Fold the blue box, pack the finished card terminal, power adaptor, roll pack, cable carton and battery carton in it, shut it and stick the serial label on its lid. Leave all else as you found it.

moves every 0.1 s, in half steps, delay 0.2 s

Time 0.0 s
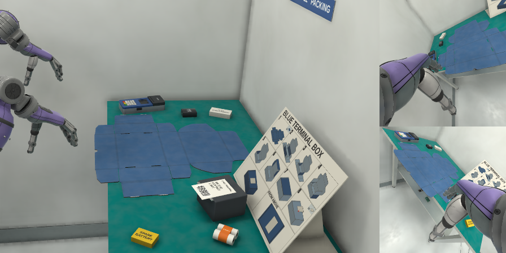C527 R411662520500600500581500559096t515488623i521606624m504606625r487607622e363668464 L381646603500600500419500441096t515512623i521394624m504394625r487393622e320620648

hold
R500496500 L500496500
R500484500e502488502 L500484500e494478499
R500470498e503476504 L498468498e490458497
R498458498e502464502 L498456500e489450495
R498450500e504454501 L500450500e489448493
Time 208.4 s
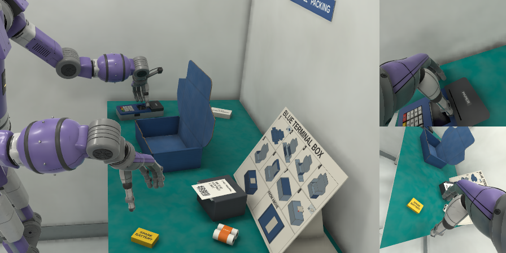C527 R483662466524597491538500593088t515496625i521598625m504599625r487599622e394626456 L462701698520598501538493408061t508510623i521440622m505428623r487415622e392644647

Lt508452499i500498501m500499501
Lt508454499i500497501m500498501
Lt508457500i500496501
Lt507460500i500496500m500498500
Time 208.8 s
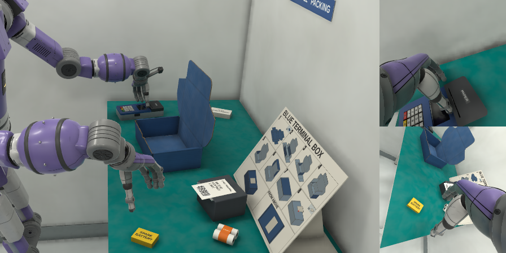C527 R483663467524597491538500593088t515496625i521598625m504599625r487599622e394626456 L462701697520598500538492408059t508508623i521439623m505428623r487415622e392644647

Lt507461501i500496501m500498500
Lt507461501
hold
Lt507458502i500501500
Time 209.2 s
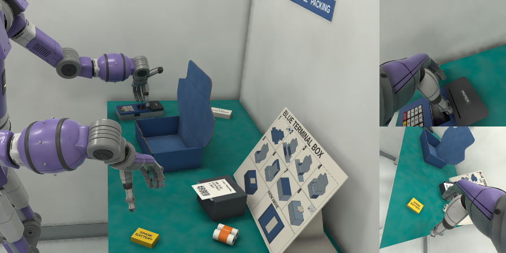C527 R483662467524597491538500593088t515496625i521598625m504599625r487599621e394626456 L461701698520598500538493408066t508511622i521433624m504425624r487415622e392644647

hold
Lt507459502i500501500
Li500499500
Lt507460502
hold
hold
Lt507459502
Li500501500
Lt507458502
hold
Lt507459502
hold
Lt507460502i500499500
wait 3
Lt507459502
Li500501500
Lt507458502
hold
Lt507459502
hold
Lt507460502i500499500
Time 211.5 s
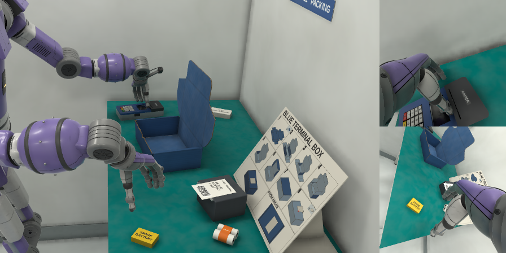C527 R483662467524597491538500593088t515496625i521598625m504599625r487599621e394626456 L461701698520598500538493408066t508511622i521433624m504425624r487415622e392644647

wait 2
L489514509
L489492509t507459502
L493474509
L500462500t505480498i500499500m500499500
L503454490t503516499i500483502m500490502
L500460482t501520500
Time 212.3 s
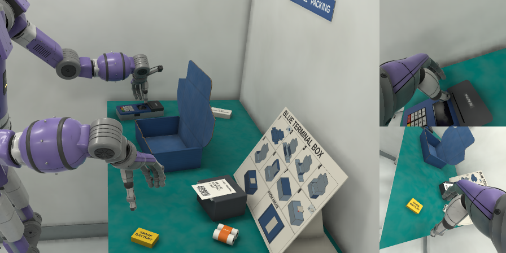C527 R483662468524597490538500593088t515496625i521598625m504599625r487599621e395626456 L460695699517598504539497408028t514472624i521433624m504425624r487415622e391645647

L498482486t500517500i500486501
hold
L500504500
hold
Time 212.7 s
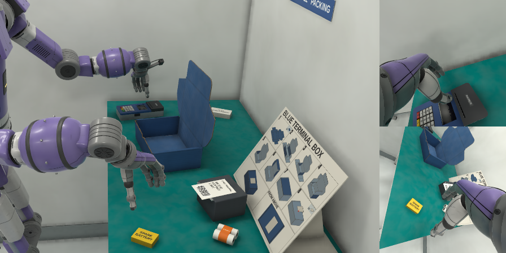C527 R483662467524597490538500593088t515496625i521598625m504599625r487599622e394626456 L460689697517598506539499408059t515490624i521416626m504416626r487415622e390646647

hold
hold
L498506500
hold
hold
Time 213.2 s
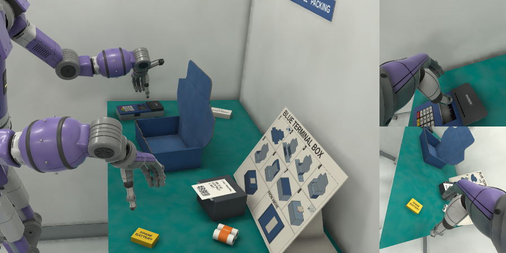C527 R483662467524597490538500593088t515496625i521598625m504599625r487599621e394626456 L461689697516598506539499408060t515491624i521416626m504415626r487415622e391645647

hold
L492502485500500502500t500505500i500495500m500495500r500495500e490506503
L486502472501502504500t500511500i500489500m500490500r500489500
L486502470499502506500t500516500i500485500m500485500r500486500
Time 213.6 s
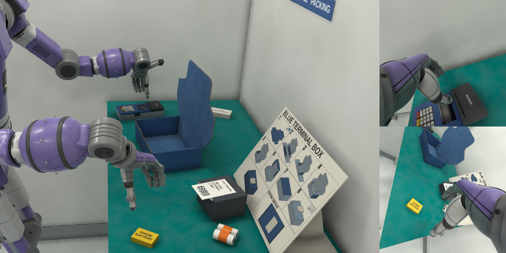C527 R483662467524597490538500593088t515496625i521598625m504599625r487599621e394626456 L460689695516599506539499408062t515491624i521415626m504414626r487414622e390646647

L492502471499500506500t500517499i500484499m500483500r500486500
L496504472499500506500t500517495i500484495m500482496r500483497
L499506476499500506500t500512495i500489495r500486496
L501512478499500506500t500508497
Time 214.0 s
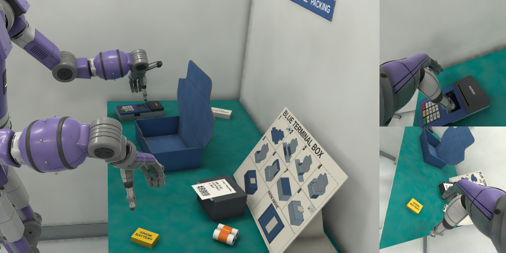C527 R483662467524597490538500593088t515496625i521598625m504599625r487599621e394626456 L458689690513599506539501408096t515509624i521397625m504397626r487399622e388648645

L503520479t500503499
L506528483499500504500
L503530492499500504500
L502528498
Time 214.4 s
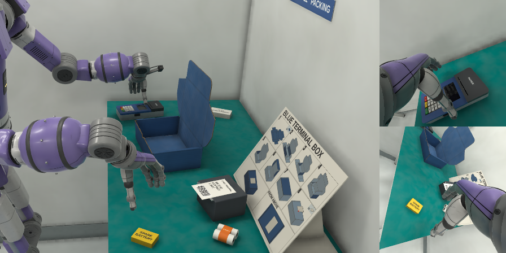C527 R483662467524597490538500593088t515496625i521598625m504599625r487599621e394626456 L458693685509599505538501408096t515519620i521389621m504388622r487387618e390648642

L500530500t500499499
L500530500t500499500
L500532500
L500532500
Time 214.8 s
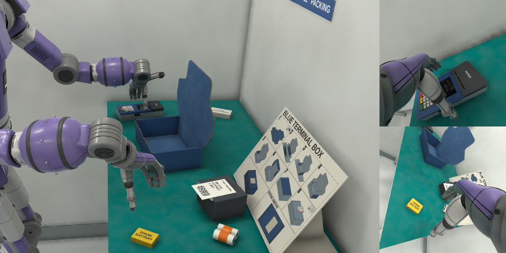C527 R483662467524597490538500593088t515496625i521598625m504599625r487599621e394626456 L459700684508600505538501408096t515518620i521389621m504388622r487387618e391648641

L498532498
L498520498
hold
hold
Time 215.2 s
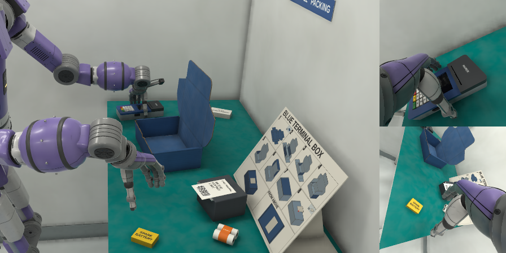C527 R483662467524597490538500593088t515496625i521598625m504599625r487599621e394626456 L458706684508600505538501408096t515518620i521389621m504388622r487387618e392648640

hold
hold
hold
L500498500
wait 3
Lt500494503i500503502m500505503r500505503
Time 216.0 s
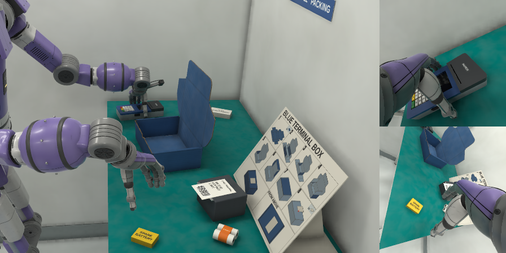C527 R483662467524597490538500593088t515496625i521598625m504599625r487599621e394626456 L458705684508600505538501408096t515518620i521389621m504388622r487387618e392648640

Lt500489504i500509504m500511503r500511504
Lt500488504i500510505m500512503r500512503
Lt500489502i500510503m500511501r500511501
Lt500495501i500508501r500505500
Lm500505500r500505500
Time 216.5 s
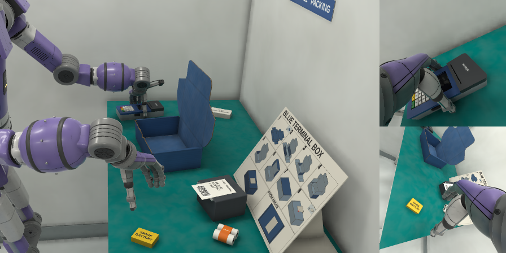C527 R483662467524597490538500593088t515496625i521598625m504599625r487599622e394626456 L459705684508600505538501408092t515506624i521398625m504400625r487399622e392648640

Li500504500m500504500r500505500
Lt500496500i500503500
Lm499500500r500506500
Lt500489501i500505501m500502500r500504500
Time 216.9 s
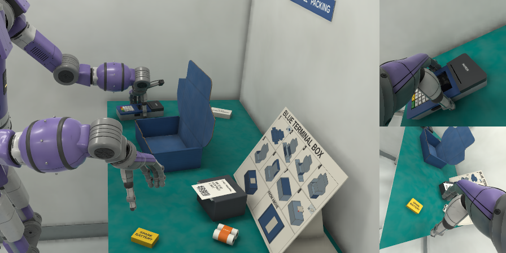C527 R483662467524597490538500593088t515496625i521598625m504599625r487599621e394626456 L458705684508600505538501408083t515503624i521405625m504405625r487406621e392648640

Lt500482502i500510501m500505500
Lt500480502i500511501
Lt501480501i500512501m500506500r500504500
Lt501479501m500506500
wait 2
L498496502t500479500
L498492502
L500484500500500500500
L500478498
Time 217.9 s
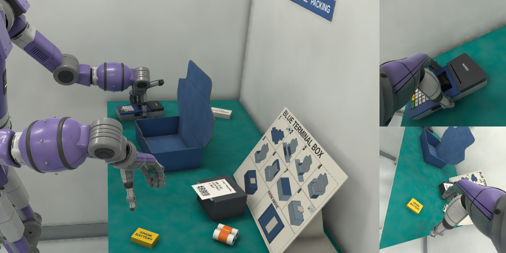C527 R483662467524597490538500593088t515496625i521598625m504599625r487599621e394626456 L458705684508600504538501408079t515501625i521407626m504406625r487406621e391648640

L500476500
L500472500t500481501
L500480500t500482501i500511501
Lt499483501
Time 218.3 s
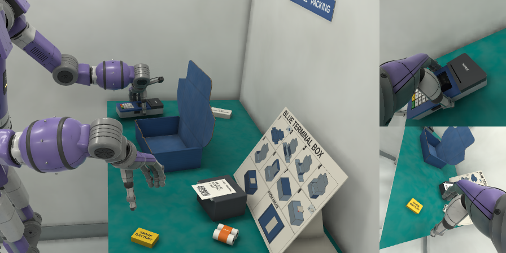C527 R483662467524597490538500593088t515496625i521598625m504599625r487599622e394626456 L458701684508600504538501408079t515501625i521407626m504406625r487406621e390649641

L500498500m500505500
Lt500482501
hold
Lt500480501r501504501
L500480498500502500500
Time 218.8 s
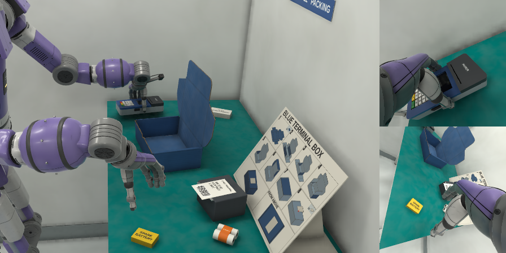C527 R483662467524597490538500593088t515496625i521598625m504599625r487599621e394626456 L458699684508600504538501408079t515501625i521407626m504407625r487407621e390649641

L499450496500506500500
L499436492500510500500
L498442488500514500500m500506500r500503500
L500454486500516502500t500479501
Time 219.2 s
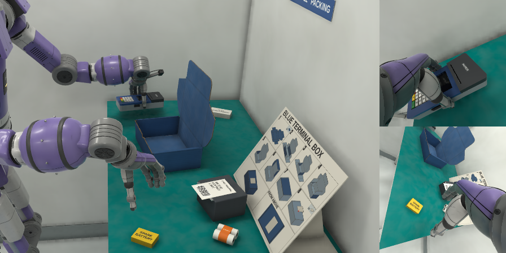C527 R483662468524597490538500593088t515496625i521598625m504599625r487599621e394626456 L458691683508600504534501406079t515501625i521407626m504406625r488407622e389649642

L506462481500522502500i499512501
L508470469500526500500e485506510
L508476457498528500500
L512478450498526500500
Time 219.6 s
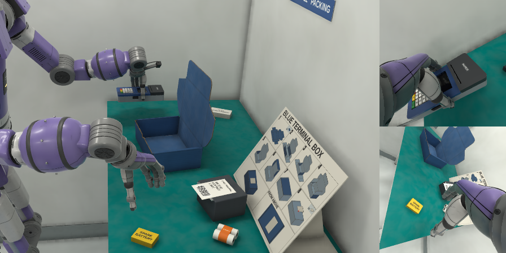C527 R483662468524597490538500593088t515496625i521598625m504599625r487599622e394626456 L459682678508600503519502402079t515501625i521407626m504406626r487406622e386650644

L515480444500526500500
L515484444500526500500
L513488448500528500500
L514490450500528500500
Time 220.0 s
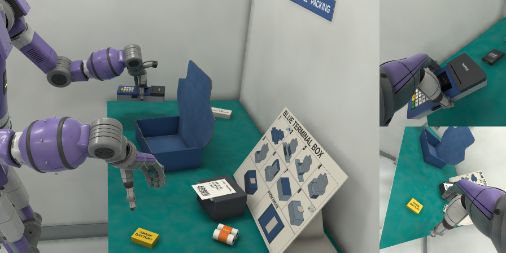C527 R483662467524597490538500593088t515496625i521598625m504599625r487599621e394626456 L462678665509600501495502400079t515501625i520407626m504406626r487406622e385652642

L514494452498526500500
L516494452498526500500
L518494453500526500500
L516496455500526500500
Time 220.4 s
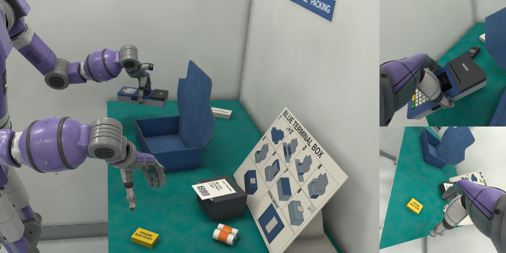C527 R483662467524597490538500593088t515496625i521598625m504599625r487599621e394626456 L465677655509600499477501403079t515501625i520407626m504406626r487406622e384654640

L516500455500528500500e500500500
L518500455500526500500
L522498453500526498500
L524498450498528498500
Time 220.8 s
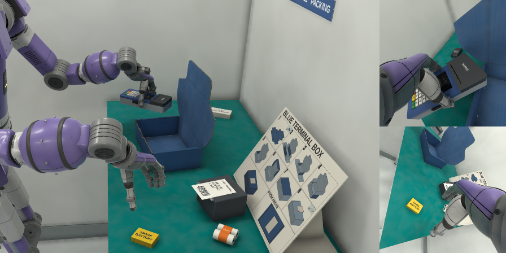C527 R483662468524597490538500593088t515496625i521598625m504599625r487599622e394626456 L469677646508600498458502409079t515501625i520407626m504406626r487406622e384654639

L524498450498528500500
L524498450500526500500
L522496453500526500500
L524498450500526500500
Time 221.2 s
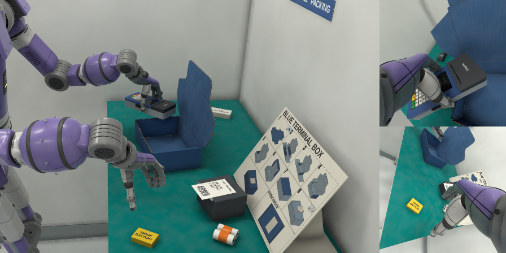C527 R483662467524597490538500593088t515496625i521598625m504599625r487599621e394626456 L475677633508600496438501421079t515501625i520407626m504406626r487406622e386653636

L525500448500526498500e514490498
L525500448500528498500e518482512
L525500448500528500500
L525500448498526500500
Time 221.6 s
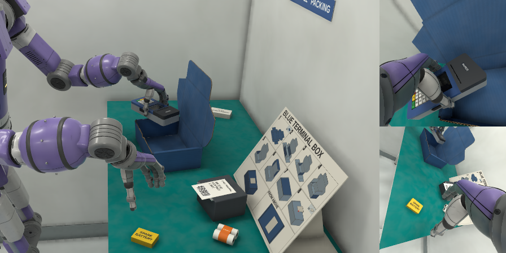C527 R483662467524597490538500593088t515496625i521598625m504599625r487599621e394626456 L480678623507600495425502434079t515501625i520407626m504406626r487406622e390651636

L527498444498526500500e523488489
L529496446500526500500
L531500447500528500500
L532506453500526498500
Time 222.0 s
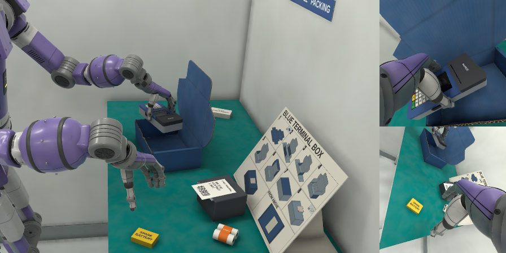C527 R483662467524597490538500593088t515496625i521598625m504599625r487599621e394626456 L487678610505600493412501453079t515501625i520407626m504406626r487406622e395648633

L533518457500522498500
L524518469500514500500
L512508484
L502500498498502498500t499479500i501512500
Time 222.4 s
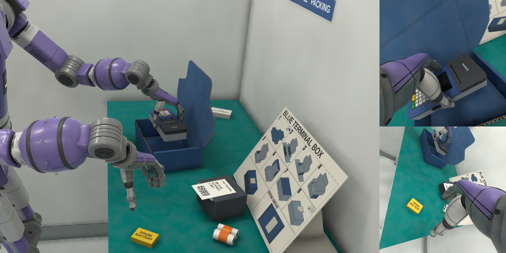C527 R483662467524597490538500593088t515496625i521598625m504599625r487599621e394626456 L493681602504600493406501465079t515501625i520407626m504406626r487406622e399646628

hold
hold
hold
Lt499482501i500510501m500505500
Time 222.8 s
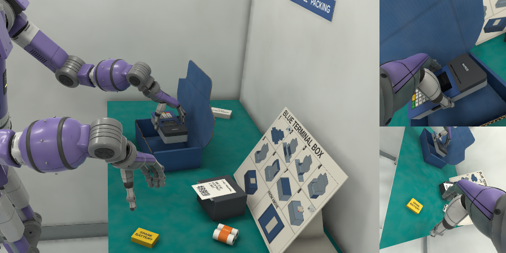C527 R483662467524597490538500593088t515496625i521598625m504599625r487599621e394626456 L493682602505600491406501466079t515501625i521407625m504406626r488406622e399646629

L502496500t499484501i500508501
Lt500486501m500504500r500503500
hold
Lt500484501
Li500509501m500505500
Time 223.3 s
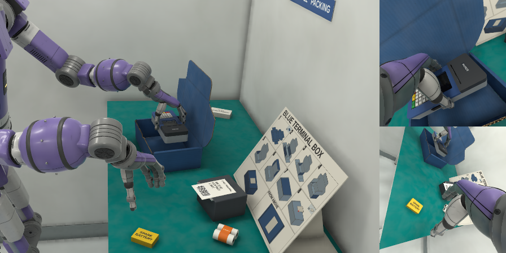C527 R483662467524597490538500593088t515496625i521598625m504599625r487599621e394626456 L493681602505600492406501466079t515501625i521407626m504406626r488406622e399646628

L500500500
L500512502t500483501
L502528502t500482501i500510501
L504540501
L506546503t501481501
L506550503m500506500r500504500
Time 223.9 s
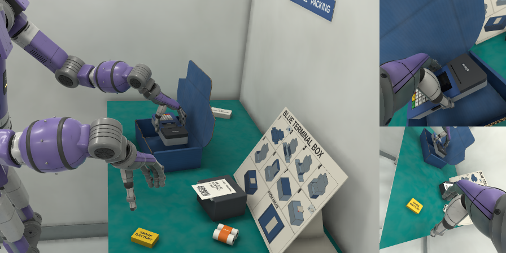C527 R483662467524597490538500593088t515496625i521598625m504599625r487599621e394626456 L494687602504600492406501466079t515501625i521407626m504406626r488406622e399646627

L506548501t501480501i500511501
L504540499
L502536500i500511500
L500530498
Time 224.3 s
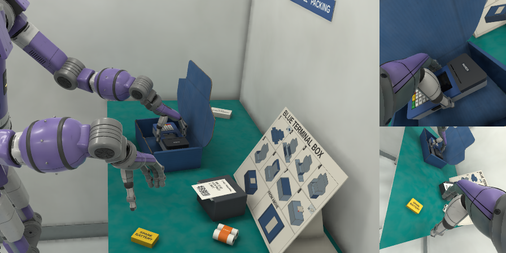C527 R483662467524597490538500593088t515496625i521598625m504599625r487599621e394626456 L495697602504600492406501466079t515501625i521407626m504407626r488407621e399647625

L498524500
L498514500502500500500
L500508500t500482501i500510501m500505500
L500502500t500483501i500509501
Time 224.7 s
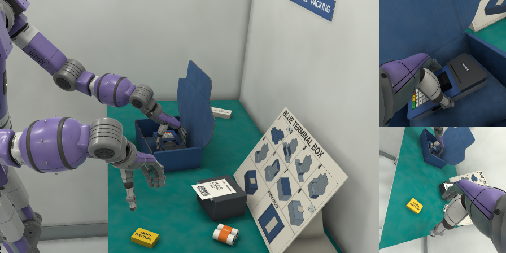C527 R483662467524597490538500593088t515496625i521598625m504599625r487599621e394626456 L495704602504600492406501466079t515501625i521407625m504407626r488407621e399647623

Lt500484501m500504500
hold
L500498500
L500500500t500488501i500507501r500503500
Lt500496500i500502500m500501500r500501500
Lt500501500i500499500m500499500r500499500
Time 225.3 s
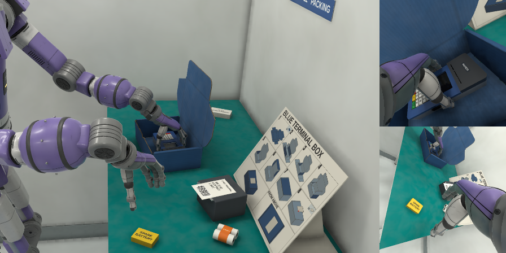C527 R483662467524597490538500593088t515496625i521598625m504599625r487599622e394626456 L495705602504600492406502466079t515501625i521407626m504407626r487407621e399647623

Lt500501500i500499500m500498500r500498500
Lt500501500i500498500m500498500r500498500
Lt500502500i500497500m500497500r500497500
Lt500504500i500495500m500495500r500494500
Li500495500m500495500r500494500
hold
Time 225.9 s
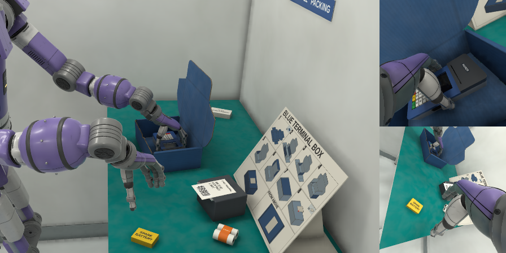C527 R483662467524597490538500593088t515496625i521598625m504599625r487599621e394626456 L495704602505600492406502466086t515504624i521403626m504403626r487404622e399647623

hold
hold
hold
L498494500505500491500
L494488501512498482500
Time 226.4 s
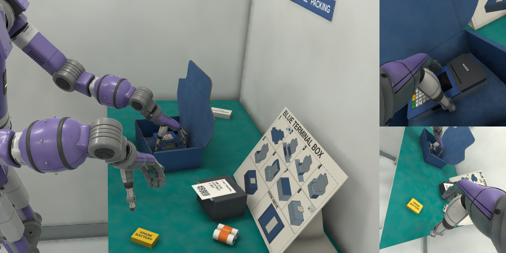C527 R483662467524597490538500593088t515496625i521598625m504599625r487599621e394626456 L495704602505600493406503466093t515508624i521399626m504399626r487399622e399647623

L492486501514498480500
L492488501513500478500e476516513
L494488501513500478500
L494488501514498480500
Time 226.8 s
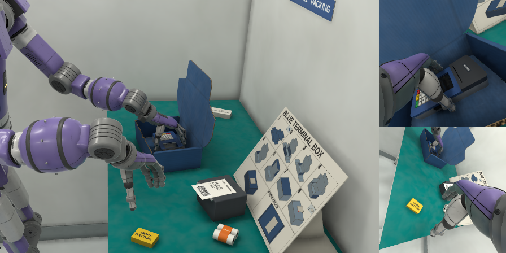C527 R483662467524597490538500593088t515496625i521598625m504599625r487599621e394626456 L494702603519598502408518467093t515508624i521399626m504399626r487399622e393652625

L492490497514498480500
L494488497512500480500
L496494499507500489500
L498498500
